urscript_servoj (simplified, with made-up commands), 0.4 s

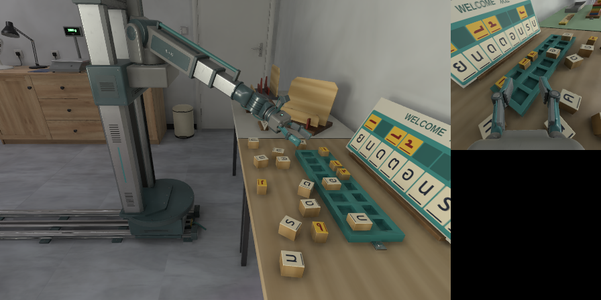R joints 32 67 76 80 82 17 111, 670 -462 86, 61 -72 -34, -78 -61 -10, 50. Torso joints 695. Base. Camera 372 -1203 421, 3 89 -46, 100 -3 1
servoj([0.5541, 1.1665, 0.076, 0.080, 1.4269, 0.2990, 1.9392])
rq_move(122)
set_torso([0.695])
set_base([0.000, 0.000, 0.0000])

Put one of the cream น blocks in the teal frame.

servoj([0.7034, 1.1767, 0.057, 0.061, 1.0923, -0.1375, 2.0414])
